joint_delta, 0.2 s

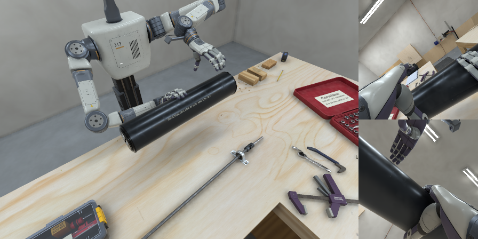R joints 49 18 -87 100 -77 -88 94, 578 9 274, 100 -7 1, 0 2 100, 96, tips 16 -14 122, 22 111 120, 5 110 124, -12 110 121, -27 106 101. L joints 121 53 -107 131 47 -72 86, 542 165 363, 42 0 -91, -91 3 -42, 96, tips 15 33 110, 21 -126 110, 4 -127 112, -13 -127 108, -30 -122 87. Torso joints 811. Base. Camera 1048 -344 801, -58 39 -71, 61 79 -6

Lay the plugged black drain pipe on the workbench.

R501501501505500501495498t492531502i501484504m501482502r501487503l499496503 L501501501503501498501500t500500500m500500500r500500501l500500500 B500500500
